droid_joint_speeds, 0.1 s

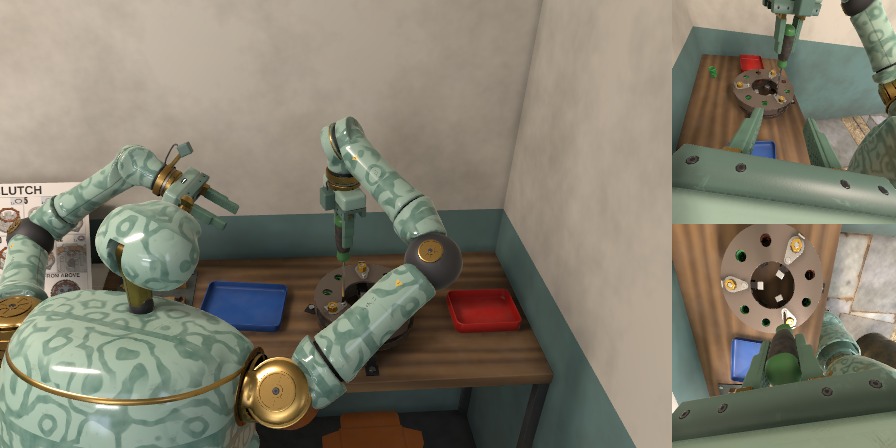R joints 146 42 -98 92 -113 138 53, 507 -232 270, -1 -2 -100, -80 -60 2, 29. L joints 100 38 -52 110 -84 71 142, 488 11 286, 1 -91 -42, -100 0 -1, 52. Torso joints 172. Base. Camera -514 -491 991, 81 22 -55, 27 -96 2

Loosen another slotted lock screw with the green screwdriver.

[0.01, 0.10, 0.00, 0.10, 0.00, 0.00, 0.01, 0.83, 0.00, -0.01, 0.00, 0.00, 0.00, 0.00, 0.00, 0.52, 0.000, 0.000, 0.000, 0.00]
